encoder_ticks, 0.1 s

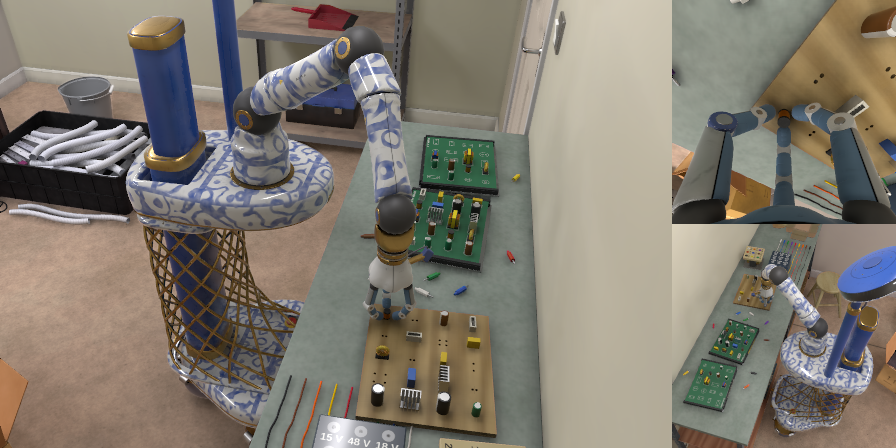R joints 17 48 -32 99 35 43 10, 430 -310 32, 0 0 -100, 24 -97 0, 23, tips 0 -20 146, 17 10 146, -17 10 146. Torso joints 537. Base. Camera 517 -1204 940, -17 78 -61, 98 22 0
2237,2596,1683,3175,2447,2543,2158,23,0,-20,146,17,10,146,-17,10,146,537,0,0,2048

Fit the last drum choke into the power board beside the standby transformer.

2237,2595,1684,3176,2447,2541,2157,20,0,-18,146,15,9,146,-15,9,146,537,0,0,2048
